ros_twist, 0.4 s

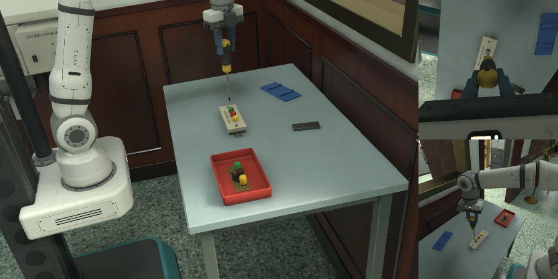R 538 90 994, -2 1 -100, 95 30 -2, 31. Base. Camera 240 -1089 1414, 15 85 -51, 96 -24 -12

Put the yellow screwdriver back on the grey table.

twist: {linear: {x: 0.073, y: -0.291, z: -0.004}, angular: {x: 0.18, y: 0.25, z: 0.78}}
gripper: {position: 0.028}
cmd_vel: {linear: {x: 0.000, y: 0.000}, angular: {z: 0.000}}
